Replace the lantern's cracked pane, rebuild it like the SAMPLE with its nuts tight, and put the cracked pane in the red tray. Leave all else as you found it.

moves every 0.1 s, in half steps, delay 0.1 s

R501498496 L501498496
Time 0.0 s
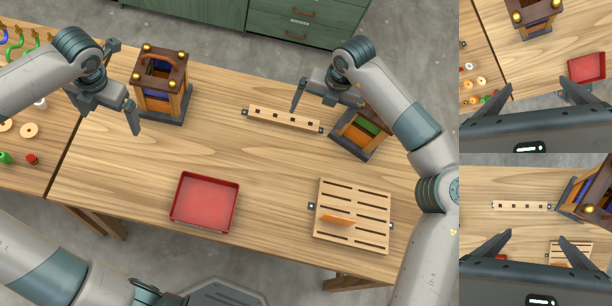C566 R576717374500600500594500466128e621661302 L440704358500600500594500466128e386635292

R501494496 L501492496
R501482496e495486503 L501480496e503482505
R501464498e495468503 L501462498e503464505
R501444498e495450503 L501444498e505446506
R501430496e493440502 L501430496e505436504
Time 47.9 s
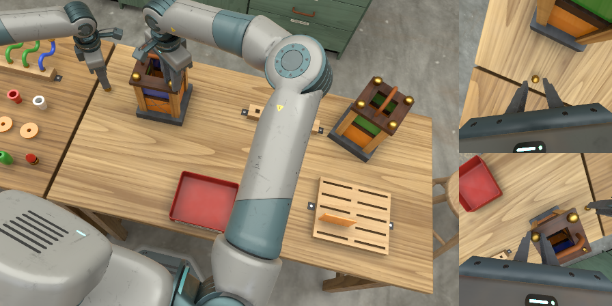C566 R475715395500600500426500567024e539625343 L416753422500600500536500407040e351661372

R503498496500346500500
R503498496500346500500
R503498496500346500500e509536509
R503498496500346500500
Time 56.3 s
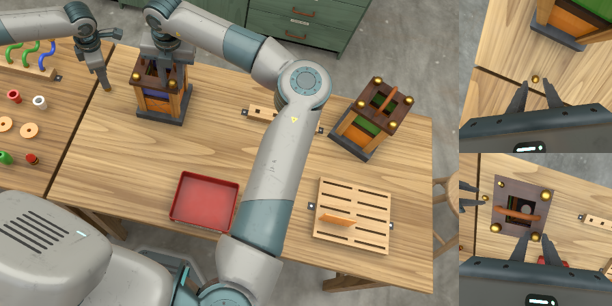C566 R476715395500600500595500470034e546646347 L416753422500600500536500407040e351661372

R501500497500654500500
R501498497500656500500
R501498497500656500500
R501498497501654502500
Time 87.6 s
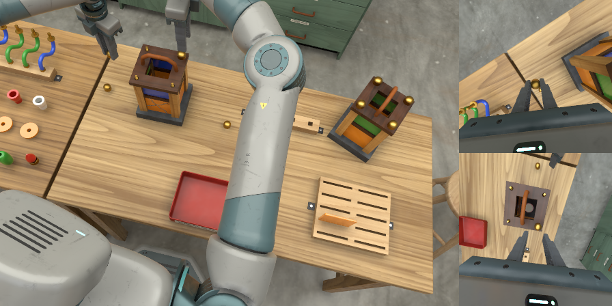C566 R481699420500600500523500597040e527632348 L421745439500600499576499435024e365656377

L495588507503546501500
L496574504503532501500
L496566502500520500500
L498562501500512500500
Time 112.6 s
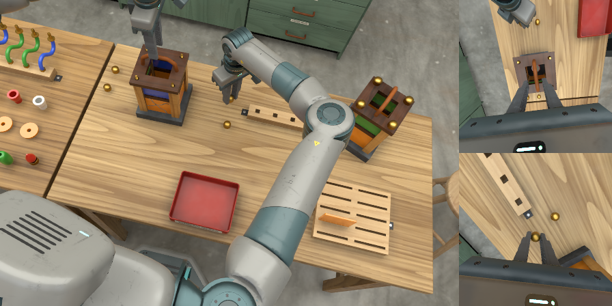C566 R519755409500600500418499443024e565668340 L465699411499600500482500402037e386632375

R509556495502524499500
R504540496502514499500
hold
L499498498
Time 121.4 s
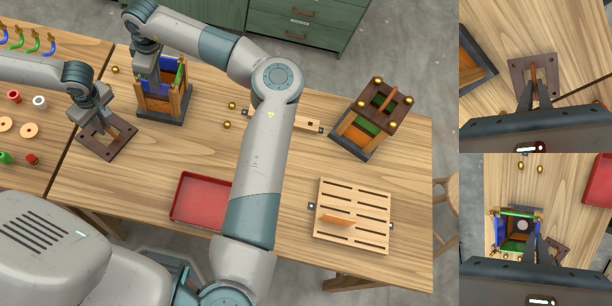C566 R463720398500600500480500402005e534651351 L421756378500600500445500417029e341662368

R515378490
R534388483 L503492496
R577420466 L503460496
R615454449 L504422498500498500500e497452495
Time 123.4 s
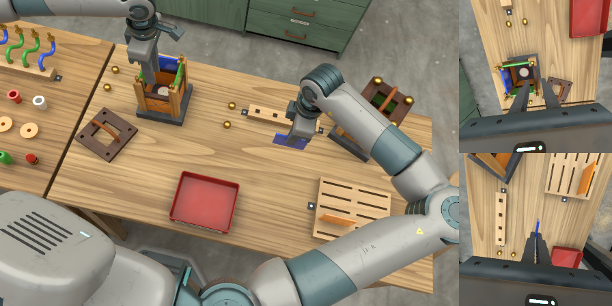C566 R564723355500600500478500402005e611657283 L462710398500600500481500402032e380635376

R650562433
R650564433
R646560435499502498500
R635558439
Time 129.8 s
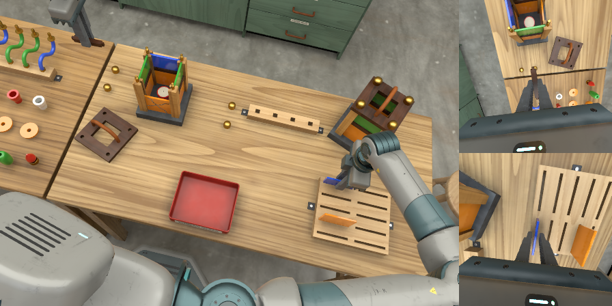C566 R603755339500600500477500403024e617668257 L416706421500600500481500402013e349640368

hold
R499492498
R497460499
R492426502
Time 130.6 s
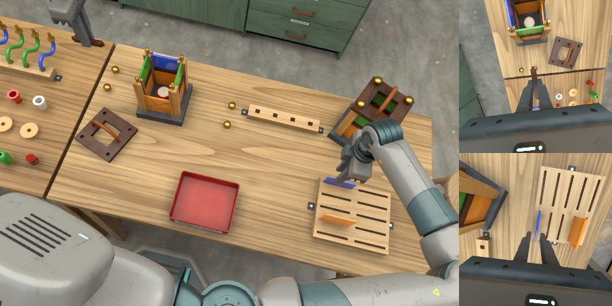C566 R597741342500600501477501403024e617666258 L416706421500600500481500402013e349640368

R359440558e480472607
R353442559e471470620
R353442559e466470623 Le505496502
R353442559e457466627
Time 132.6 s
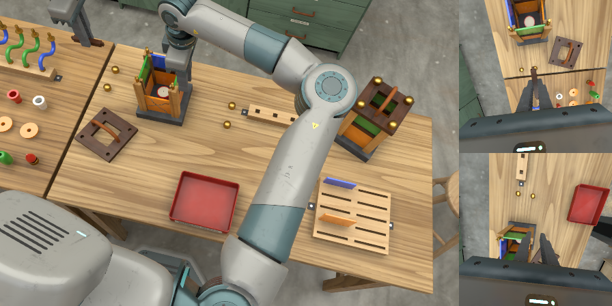C566 R482706391500600500479500402024e555642342 L416706421500600500481500402013e349639368

R386514544501498502500
R418526533
R454524519
hold
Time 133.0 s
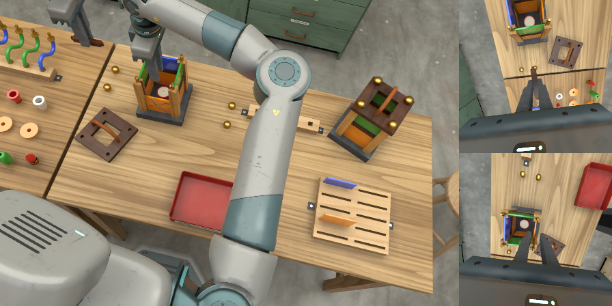C566 R464708398500600499480499402024e535643349 L415706421500600500481500402013e349639368

R494504501
hold
R501500497502500499500
hold
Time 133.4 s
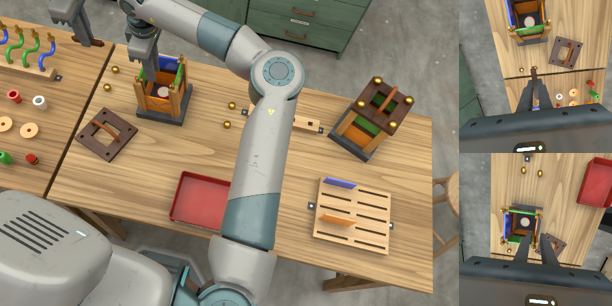C566 R462709399500600500480500402024e533644350 L416706421500600500481500402013e349639368

R501502497
R503524496
R502550495
R504572494
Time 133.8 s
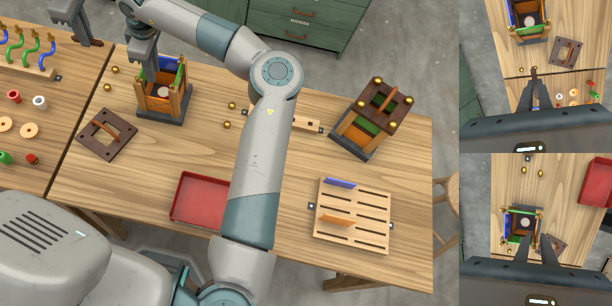C566 R462711399500600500480500402024e532645351 L415706421500600500481500402013e349639368

R503582492
R504584494
R501586493
R501586493
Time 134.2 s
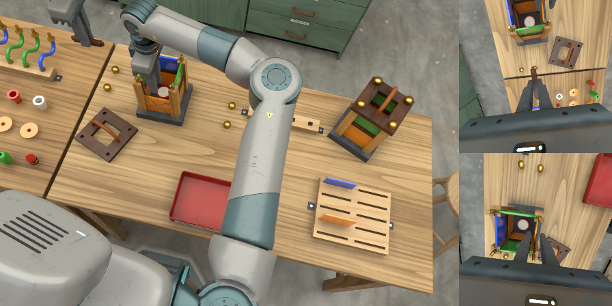C566 R462724398500600500480500402024e534652351 L416706421500600500481500402013e349639368

R501586493
R502584495
R503576496
R501554497
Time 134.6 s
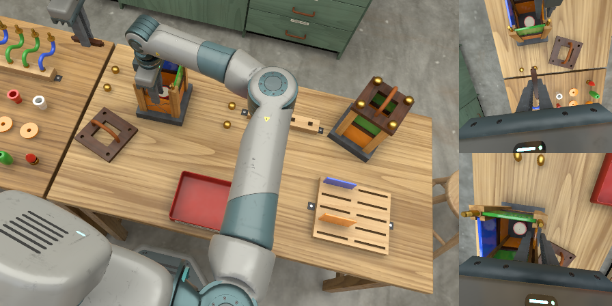C566 R462739398500600500480500402024e534662352 L416706421500600500481500402013e349639368

hold
hold
hold
hold
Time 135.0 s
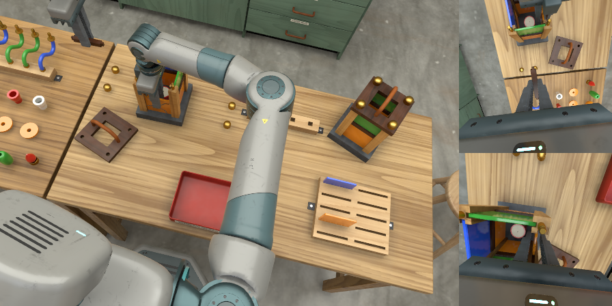C566 R462743398500600500480500402024e534664352 L416706421500600500481500402013e349639368

R503498496500500500476
hold
hold
hold
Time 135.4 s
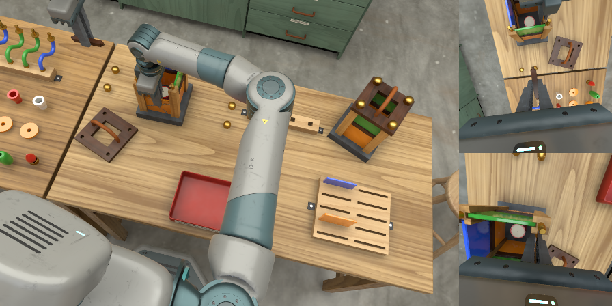C566 R462743398500600500480500402005e534664352 L416706421500600500481500402013e349639368

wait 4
R505498497
hold
hold
hold
R505464497
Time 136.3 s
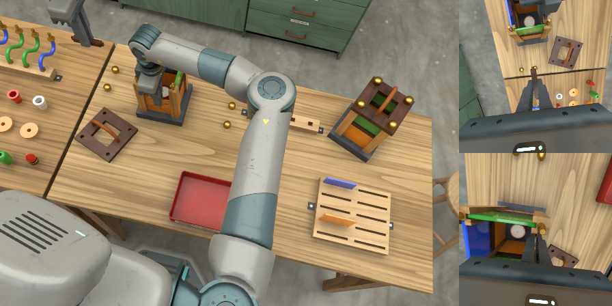C566 R463743398500600500480500402005e534664352 L415706421500600500481500402013e349639368

R505428497
R505394497
R503380496
R503374496
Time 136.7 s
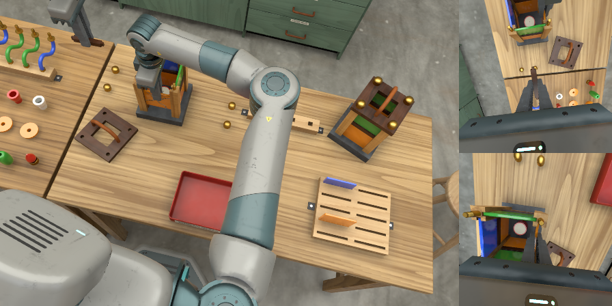C566 R463731398500600500480500402005e535657352 L416706421500600500481500402013e349639368

R503374496
R501374497e488426490
R500374496
R500372496
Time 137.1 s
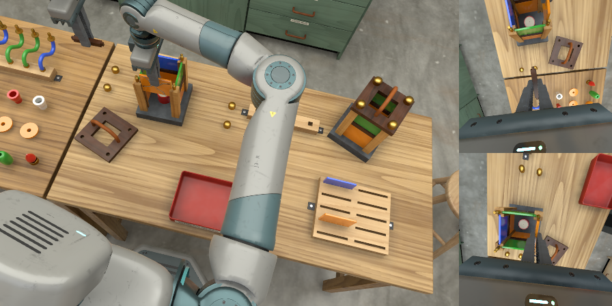C566 R463711398500600500480500402005e534645350 L416706421500600500481500402013e349639368

R507376492
R540400477
R578428459
R618458440
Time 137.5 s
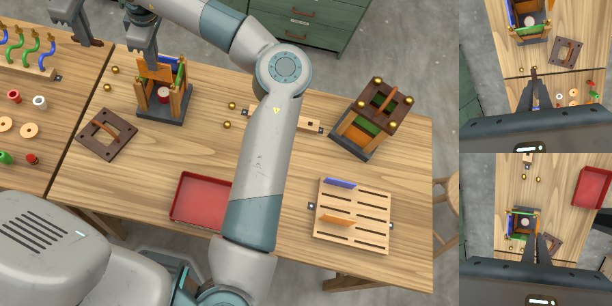C566 R467695395500600500480500402005e537636347 L415706421500600500481500402013e349639368

R641478429
R651494422
R653504418
R653514418498502501500e643518419
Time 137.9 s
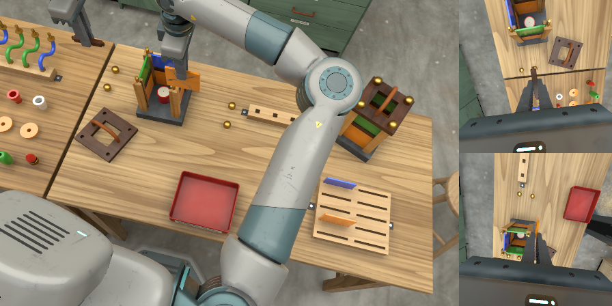C566 R489693385500600501480501402005e560636337 L416706421500600500481500402013e349639368

R653522418
R653532421
R653540421
R649550422
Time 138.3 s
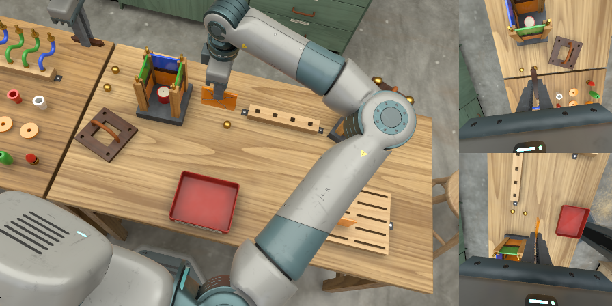C566 R510696374499600501479501402005e577638327 L416706421500600500481500402013e349639368

R646556422499502498500e610546389
R645560422e601550384
R643560423e593546377
R643560423
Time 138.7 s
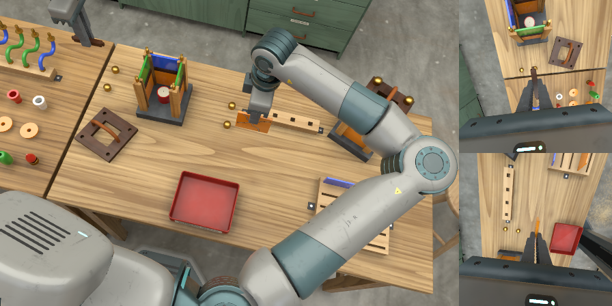C566 R536706361500600501479501402005e599648304 L416706421500600500481500402013e349639368

R641560424
R642560426
R642562426499502498500
R644560425
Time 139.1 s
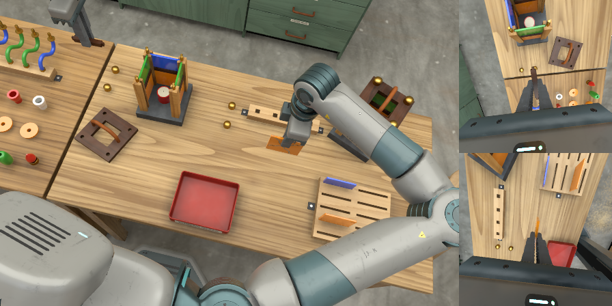C566 R559716350499600501478500402005e611656282 L416706421500600500481500402013e349639368

R643560423e537538365
R641560424e529534367
R641560424499502498500e519526374
R637558429
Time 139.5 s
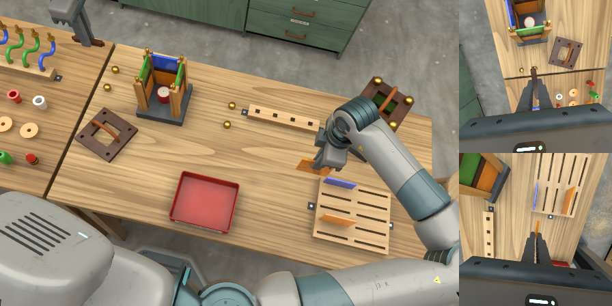C566 R581726338500600500478500403005e616662260 L416706421500600500481500402013e349639368

R627556432
R601556447
R571554459
R540540477
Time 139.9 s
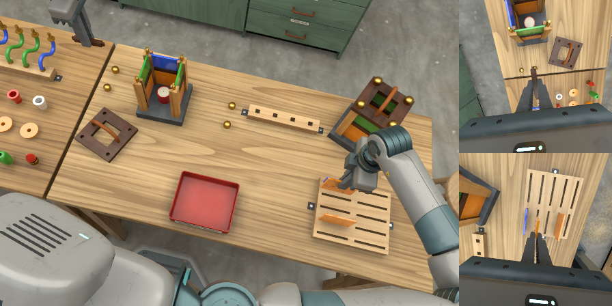C566 R599736329500600500477500403005e617665246 L416706421500600500481500402013e349639368

hold
hold
R501500497
hold
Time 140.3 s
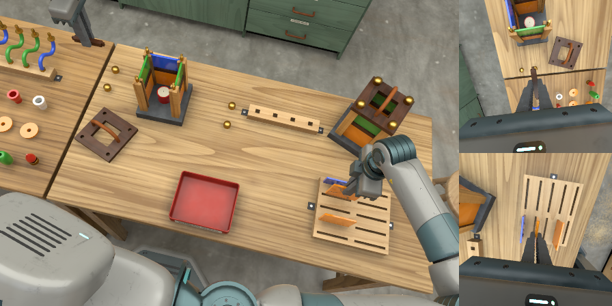C566 R601739328500600500477500403005e617666245 L416706421500600500481500402013e349639368

hold
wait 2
R496496500
R493496499
hold
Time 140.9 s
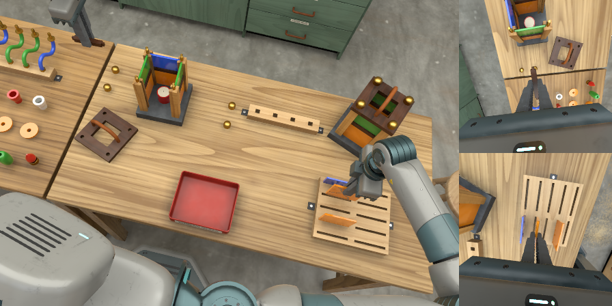C566 R601739328500600500477500403005e617666244 L416706421500600500481500402013e349639368

hold
R496496500
hold
hold
hold
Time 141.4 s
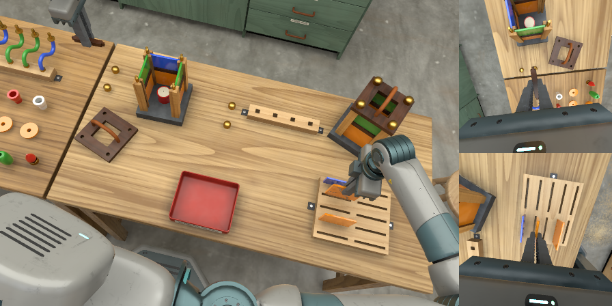C566 R601739328500600500477500403005e617666245 L416706421500600500481500402013e349639368

R497512504
R496524506
R496530506
R497528504500498500500
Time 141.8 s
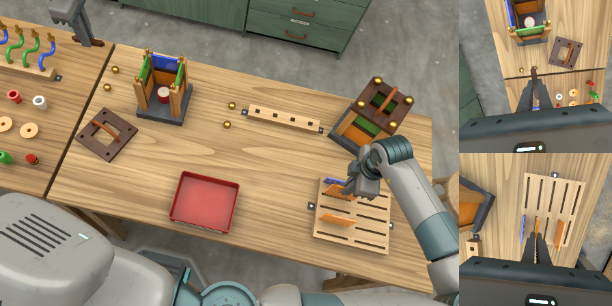C566 R601742329500600500477500403005e617666246 L416706421500600500481500402013e349639368

R496522502
R497518499
hold
hold
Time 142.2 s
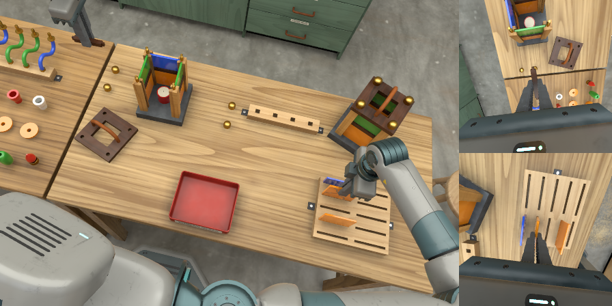C566 R601745330500600500478500402005e617667247 L416706421500600500481500402013e349639368

R497500499
hold
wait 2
R497510499
R497522499
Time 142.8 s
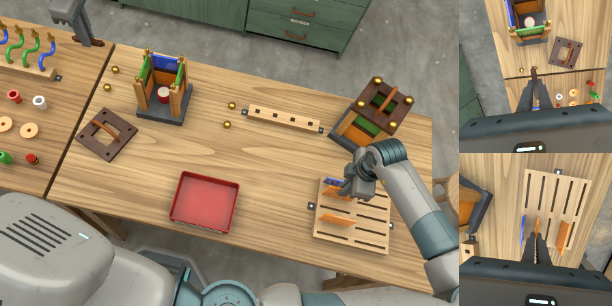C566 R601746330500600500478500402005e617667247 L416706421500600500481500402013e349639368

R496522497
hold
hold
R498500496501500502500
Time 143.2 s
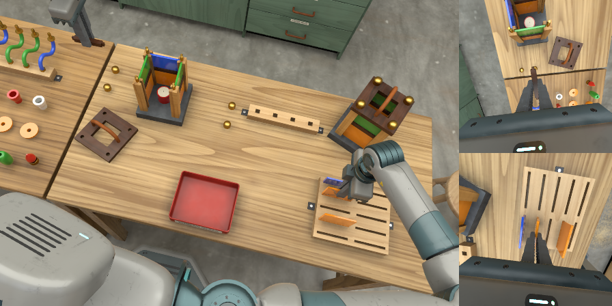C566 R601749330500600500478500402005e617668247 L416706421500600500481500402013e349639368

hold
hold
R497498499
R497500499500500500519
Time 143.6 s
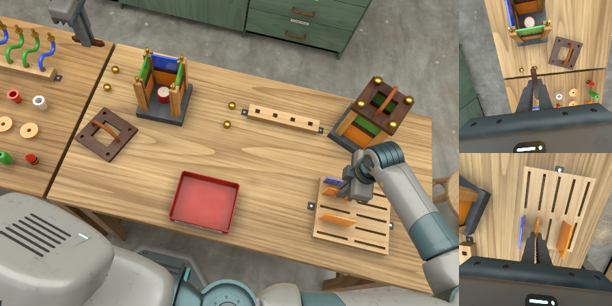C566 R601749330500600500478500402005e617668247 L416706421500600500481500402013e349639368

hold
hold
hold
R499492498
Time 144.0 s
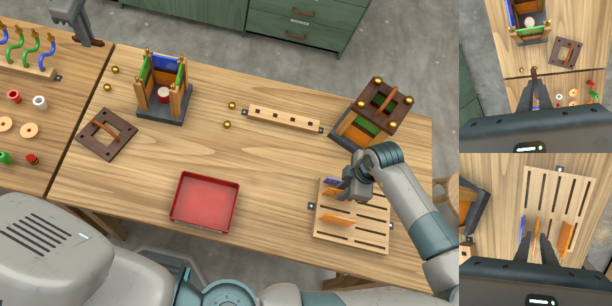C566 R601750330500600500478500402024e617668247 L416706421500600500481500402013e349639368

R499464498
R497436495
R492420471
R486420442
